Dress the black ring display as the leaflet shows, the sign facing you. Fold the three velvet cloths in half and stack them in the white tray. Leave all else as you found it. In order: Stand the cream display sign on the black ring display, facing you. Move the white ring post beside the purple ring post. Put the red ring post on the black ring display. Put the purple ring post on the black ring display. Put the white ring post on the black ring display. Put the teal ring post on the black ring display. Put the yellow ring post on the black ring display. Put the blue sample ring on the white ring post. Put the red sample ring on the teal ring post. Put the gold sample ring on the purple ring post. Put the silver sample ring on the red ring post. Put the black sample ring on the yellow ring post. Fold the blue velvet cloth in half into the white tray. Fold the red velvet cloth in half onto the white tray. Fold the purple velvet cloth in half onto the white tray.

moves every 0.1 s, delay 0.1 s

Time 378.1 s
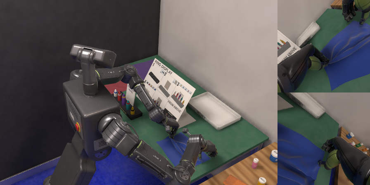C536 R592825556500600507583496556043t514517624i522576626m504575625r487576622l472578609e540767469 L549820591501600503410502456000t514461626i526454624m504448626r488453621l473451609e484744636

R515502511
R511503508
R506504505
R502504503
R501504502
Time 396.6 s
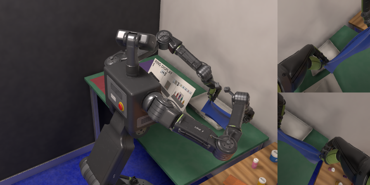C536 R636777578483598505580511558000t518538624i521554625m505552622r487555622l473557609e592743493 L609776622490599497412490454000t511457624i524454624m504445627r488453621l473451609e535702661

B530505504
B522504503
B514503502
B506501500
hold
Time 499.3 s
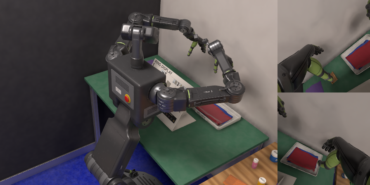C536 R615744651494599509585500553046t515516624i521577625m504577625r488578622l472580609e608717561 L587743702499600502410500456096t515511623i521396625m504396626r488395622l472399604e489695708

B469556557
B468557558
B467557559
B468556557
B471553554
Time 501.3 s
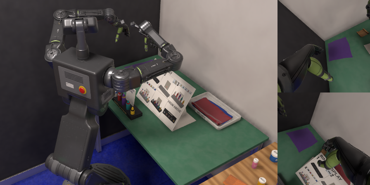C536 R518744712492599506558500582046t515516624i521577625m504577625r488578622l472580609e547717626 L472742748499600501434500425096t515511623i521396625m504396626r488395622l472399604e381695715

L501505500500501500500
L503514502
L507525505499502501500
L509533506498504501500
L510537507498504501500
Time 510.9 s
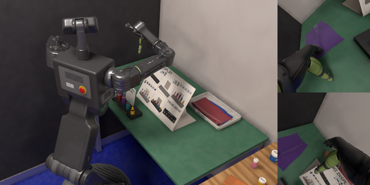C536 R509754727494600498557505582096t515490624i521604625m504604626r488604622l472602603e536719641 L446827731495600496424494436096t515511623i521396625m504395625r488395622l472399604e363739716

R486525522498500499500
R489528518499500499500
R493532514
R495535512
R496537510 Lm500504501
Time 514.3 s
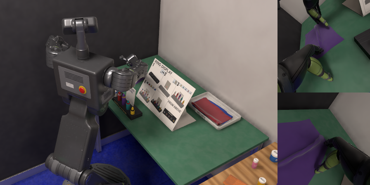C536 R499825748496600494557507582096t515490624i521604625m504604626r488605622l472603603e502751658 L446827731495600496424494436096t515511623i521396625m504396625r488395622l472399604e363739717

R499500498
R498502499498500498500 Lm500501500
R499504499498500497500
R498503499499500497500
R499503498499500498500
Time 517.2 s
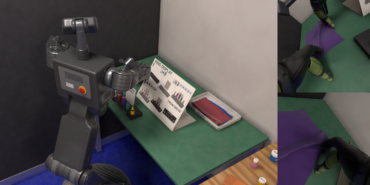C536 R500828739500600491568506573096t515490624i521604625m504604626r488605622l472603603e506754655 L446827731495600496424494436096t515511623i521396625m504396625r488395622l472399604e363739717

R501499496499501500500
R501499494499502500500
R501499492500503500500m500498500
R500499490500504500500
R500499489500504500500
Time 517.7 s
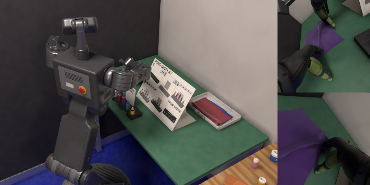C536 R500828738500600491570507571096t515490624i521604625m504604626r488605622l472603603e508754655 L446827731495600496424494436096t515511623i521396625m504396625r488395622l472399604e363739717

R500499490500504500500 Lm499501500
R500499490500505500500m501500500
R499499490500504501500m500501500
R499499492500503501500 Lm500501501
R500499494500502500500
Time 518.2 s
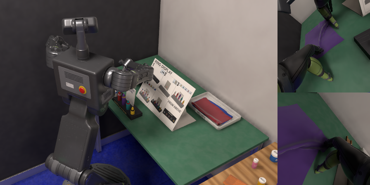C536 R499828733499600491575506565096t515490624i521604625m504604625r488605622l472603603e511754653 L446827731495600496424494436096t515511623i521396625m504395625r488395622l472399604e363739717

R500499496
hold
hold
Rm500500499
hold
Rt500509501i500492501m500493500r500493500l500497502 L500500499t500494501i500509501m500507500r500507500l500506503
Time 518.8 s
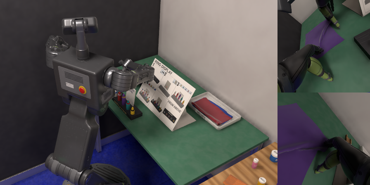C536 R499828731499600491577506564096t515490624i521604625m504604625r488605622l472603603e512754652 L446827731495600496424494436096t515511623i521396625m504396625r488395622l472399604e363739717

R500498499t500514501i500486501m500487501r500488500l500493504 L500497500t500489501i500515501m500512500r500512500l500510505
R500497499t500513500i500488500m500487500r500488500 L500493500t500487500i500513500r500512500l500510504
R500496498t500510499i500490499m500488500r500488500l500493503 L500488501t500489500i500510500m500512500r500512500l500510503e503488503
R501495498500501500500t500511500i500490500m500488500r500488500l500491503 L501484503t500489500i500511500m500512500r500512500l500508501e503486503
R501494498t500507500i500489500m500488500r500488500l500491502 L502484506500501500500t500487500i500511500m500512500r500512500l500506500e501488502
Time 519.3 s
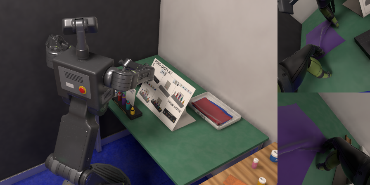C536 R499828732499600491576507564069t515505624i521588625m504589625r488590622l472595607e512754652 L445824731495600496424493436071t515497624i521412625m504408625r488410622l472411609e363736717

R500494499t500506500i500495500m500495500r500495500l500491501 L502487511500502500500i500504500m500506500r500505500l500504500e500492501
R500495499t500504500i500496500m500496500r500496500l500494500 L502491519501504500500t500497500i500503500m500505500r500504500l500504500e504492502
R500495499l500494500 L503493526501506499500t500502500i500501500m500501500
R500495498i500498500m500499500 L503496528501508499500t500496499i500505499m500502499
R500495498t501509499i500494499m500497499r500499500 L503496529502508499500t500500499i500501500m500501500
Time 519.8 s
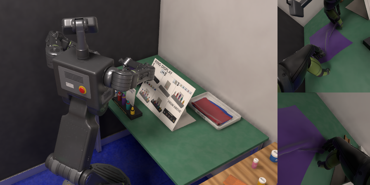C536 R499825732499600491577507563048t515515624i521578626m504578625r488579622l472582609e513753653 L446819740495600497420494440050t515486625i521422626m504421625r488421622l473420609e364731718

R501495498t500503500i500498500m500499500 L503495530502507499500t500492500i500504500m500503500
R501494498t500499500i500501500 L503495529502507499500t500500501i500498500m500501500e512499502
R500494499m500501500 L505495529502507499500e512504502
R500495499m500501500 L507497527502506499500
R500495498 L514498525502504499500t500501500
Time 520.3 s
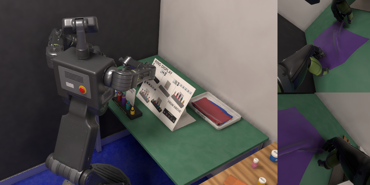C536 R499823732499600491577507563045t515517624i521577625m504577625r488578622l472580609e514752653 L448817756497600500413497452045t515483625i521423625m504423625r488422622l473420609e369728719

R501494498 L519501521
R501495499 L523502518501500499500
R501495499 L523502518502500499500
R500494498 L523502519
R500495498 L522502518502500500500
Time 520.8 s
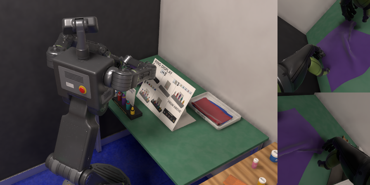C536 R499821732499600491577507563046t515516624i521577625m504577625r488578622l472580609e514751653 L458818769498600502411499455046t515483625i521423625m504422625r488422622l473420609e381736720

R500496498 L518501513
L513500509
R500497498 L507499504
hold
hold
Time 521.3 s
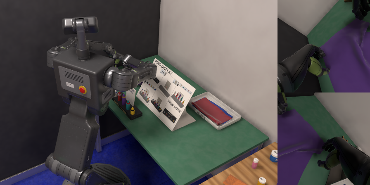C536 R499820731499600491577507563046t515516624i521577625m504577625r488578622l472580609e515750653 L467819776499600503411500455046t515483625i521422625m504422625r488422622l473420609e394743717

R500499499
hold
hold
L500497497
hold
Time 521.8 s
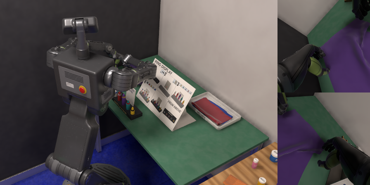C536 R499819732499600491577507563046t515516624i521577625m504577625r488578622l472580609e515750653 L467819776499600503411500455046t515483625i521422625m504422625r488422622l473420609e394743717

L500497497
hold
hold
R497499497501498501500
R492498496501497502500
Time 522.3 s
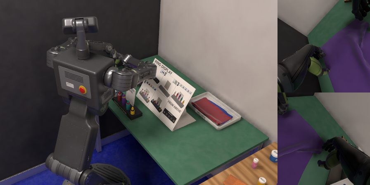C536 R499819732499600491577507563046t515516624i521577625m504577625r488578622l472580609e515750653 L467819776499600503411500455046t515483625i521422625m504422625r488422622l473420609e393742718

R488498494502495502500
R484498493503494503500
R482498492504494503500
R482498493503494503500 L500498498
R484500494502495503500
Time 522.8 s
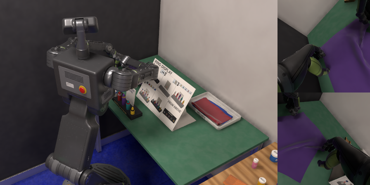C536 R492819729495600495571507570046t515516624i521577625m504577625r488578622l472580609e518751651 L467819776499600503411500455046t515483625i521422625m504422625r488422622l473420609e393742718

R485502495502497502500
R486503497
R485504497
R486504497
R486504497
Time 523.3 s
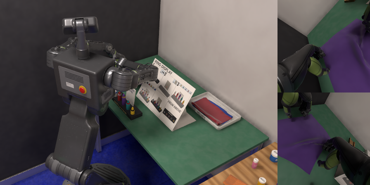C536 R484821728493600497567507574046t515516624i521577625m504577625r488578622l472580609e517752651 L467819776499600503411500455046t515483625i521422625m504422625r488422622l473420609e393742718

R489505498
R492506498
R496507498
R499507498
R500507499
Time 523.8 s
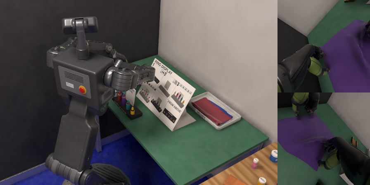C536 R478824727493600497567507574046t515516624i521577625m504577625r488578622l472580609e513755652 L467819776499600503411500455046t515483625i521422625m504422625r488422622l473420609e394742718

R500506499
R500505499
R500503498
R501502498
R501501499
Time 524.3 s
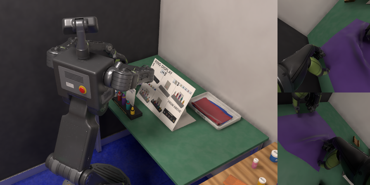C536 R478828727493600497567507574046t515516624i521577625m504577625r488578622l472580609e511756652 L467819776499600503411500455046t515483625i521422625m504422625r488422622l473420609e394742718

hold
hold
hold
R499499497500501500500
R498499495500502500500
R497499493500503500500
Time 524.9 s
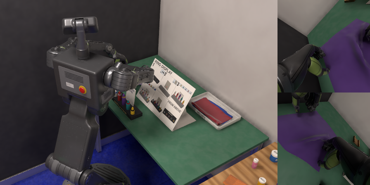C536 R478828727493600497567507574046t515516624i521577625m504577625r488578622l472580609e511757652 L467819776499600503411500455046t515483625i521422625m504422625r488422622l473420609e394742718

R497499492500504500500
R497499491500505500500
R496499491500505500500
R496499491500504500500m499500501
R496499491500504500500
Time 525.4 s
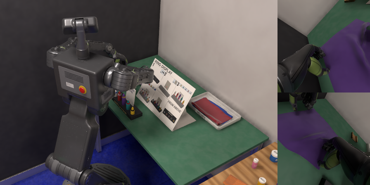C536 R476828724493600498573506568046t515516624i521577625m504578625r488578622l472580609e511757651 L467819776499600503411500455046t515483625i521422625m504422625r488422622l473420609e394742718

R497500491500505500500m500499500
R496500491500505500500
R496500492499504500500m500498500
R498500494m500498500
R499499497500501501500
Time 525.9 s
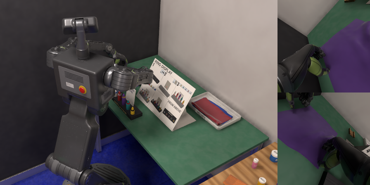C536 R474828720493600499578506562047t515516624i521577625m504579626r488578622l472580609e510759651 L467819776499600503411500455046t515483625i521422625m504422625r488422622l473420609e394742718

R500500498m500497500
hold
hold
R498500497m500497499
R495500495
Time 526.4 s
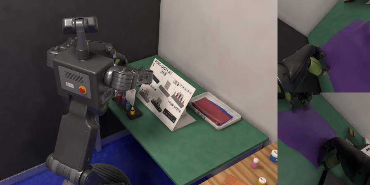C536 R474828720493600499578506562046t515516624i521577625m504578626r488578622l472580609e510759651 L467819776499600503411500455046t515483625i521422625m504422625r488422622l473420609e394742718

R494499495
R495499495e497505499
R497499497
Rm500501500
hold
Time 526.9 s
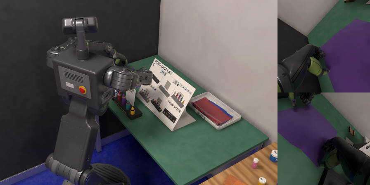C536 R471829718492600498578507562045t515516624i521577625m504576625r488578622l472580609e509760651 L467819776499600503411500455046t515483625i521422625m504422625r488422622l473420609e394742718

hold
Rm500502501
hold
R500497498
R500495498
R501492499
R501490499
R501490499
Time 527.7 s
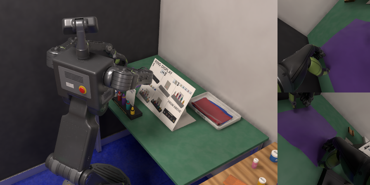C536 R471826718492600499578507562046t515516624i521577625m504578626r488578622l472580609e510759651 L467819776499600503411500455046t515483625i521422625m504422625r488422622l473420609e394742718

R501490499
R505492501501501499500
R510494504501503499500
R515496507502504498500
R518497510503504498500
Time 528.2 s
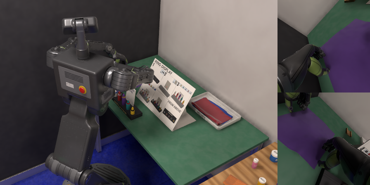C536 R474823720493600500580505560046t515516624i521577625m504578626r488578622l472580609e511757651 L467819776499600503411500455046t515483625i521422625m504422625r488422622l473420609e394742718

R519498510503504498500
R519498510503505498500
R519498510503505497500
R518498509503504497500
R514501507
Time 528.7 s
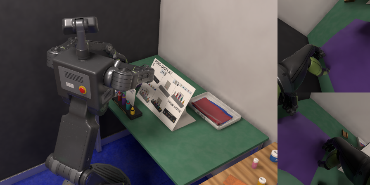C536 R485822726498600505585499553046t515516624i521577625m504578626r488578622l472580609e512756652 L467819776499600503411500455046t515483625i521422625m504422625r488422622l473420609e394742718

R510504504501501500500
R506505502
R504504501
hold
hold
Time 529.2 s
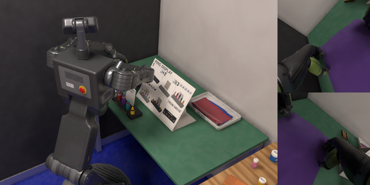C536 R489825729499600506586498552046t515516624i521577625m504578626r488578622l472580609e511756652 L467819776499600503411500455046t515483625i521422625m504422625r488422622l473420609e393742718

hold
R500500499
R501501499
R501503498500501500500e497497503
R501505498e496496505
R501505499500501499500
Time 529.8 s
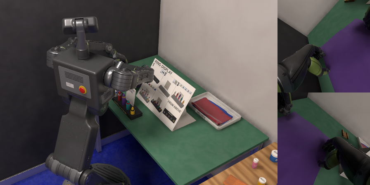C536 R489826728499600506586498551046t515516624i521577625m504578626r488578622l472580609e511756652 L467819776499600503411500455046t515483625i521422625m504422625r488422622l473420609e393742718

R501505498
R500503498
R500502498
R500501499
hold
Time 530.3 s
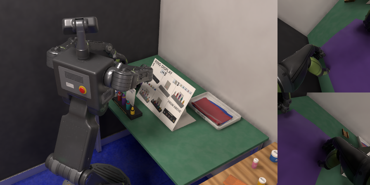C536 R489828728500600506586497550046t515516624i521577625m504578626r488578622l472580609e510756653 L467819776499600503411500455046t515483625i521422625m504422625r488422622l473420609e393742718

R500500499
hold
hold
hold
R501499499498500501500
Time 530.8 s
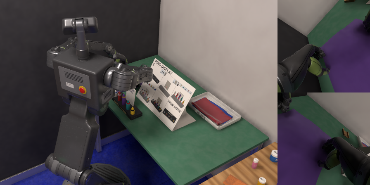C536 R489829729500600506586497550046t515516624i521577625m504578626r488578622l472580609e509756653 L467819776499600503411500455046t515483625i521422625m504422625r488422622l473420609e393742718

hold
R500499499499500500500
R500499498499500500500m500499499
hold
Rm500499500
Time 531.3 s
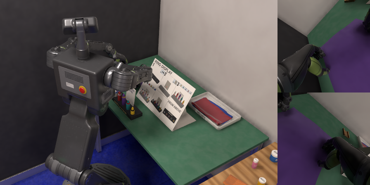C536 R489829728499600503586499550046t515516624i521577625m504577625r488578622l472580609e509756653 L467819776499600503411500455046t515483625i521422625m504422625r488422622l473420609e393742718

hold
Rt500508500i500492500m500493500r500491500l500494500
R500499498t500503500i500498500m500499500r500494500
R499499498t500501500i500499500m500499500r500498500l500498500
R498499497t500504500i500495500m500495500r500495500l500494500
R497498496t500504500i500495500m500495500
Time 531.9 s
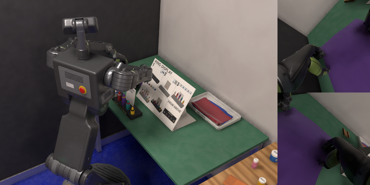C536 R489829728499600503586499550040t515520624i521574625m504574625r488573622l472575609e509756653 L467819776499600503411500455046t515483625i521422625m504422625r488422622l473420609e393742718

R496499496t500504500i500495500m500495500
R497499497t500504500i500497500m500496500
R498499497t500507498i500496499m500498499r500496500l501496500
R498499497t501516496i500491498m500495499r500496500l501496500
Rt501519494i499489497m500494498r500496500l500496500
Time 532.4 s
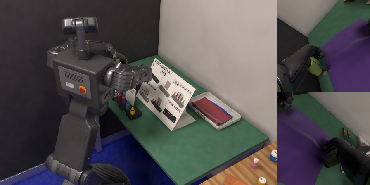C536 R487829727499600503586499550023t516528623i521566625m504568625r488565622l472567609e509756653 L467819776499600503411500455046t515483625i521422625m504422625r488422622l473420609e393742718

Rt501513496
R500499499t499489504i500507502m500502501r499500500
Rm500504502r500505500l500505500
hold
hold
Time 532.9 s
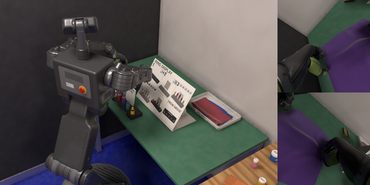C536 R487829727499600503586499550021t515530624i521566625m504566625r487565622l472567609e508756653 L467819776499600503411500455046t515483625i521422625m504422625r488422622l473420609e393742718

Rt500498500
hold
hold
hold
R500499498
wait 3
Rt500509500i501496500m500495500r499495501l499496501
Rt501510500m500494499
Rt501511499i501496500m500494499l499495501
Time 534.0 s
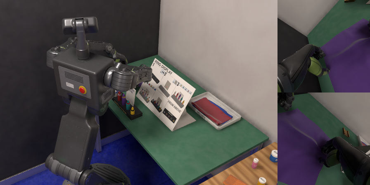C536 R487829727499600503586499550022t515529625i521566626m504566625r487567622l472569609e508756653 L467819776499600503411500455046t515483625i521422625m504422625r488422622l473420609e393742718

Rt501510499i500495500m500493499r500494500l500494500
Rt501507499i500495500m500494499r501494499l501493499
Ri499494499m500493498r501493499l502493499
Ri499493498m500493497
Ri499492498m500495498
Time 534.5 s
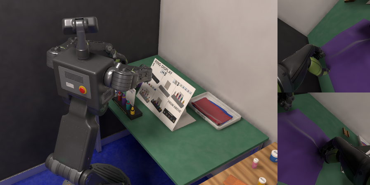C536 R487829727499600503586499550000t517542624i522559626m504555624r487557622l472559609e508756653 L467819776499600503411500455046t515483625i521422625m504422625r488422622l473420609e393742718

Ri500493498
hold
hold
Rt500505498i499494497m500497498
hold
Ri499494497
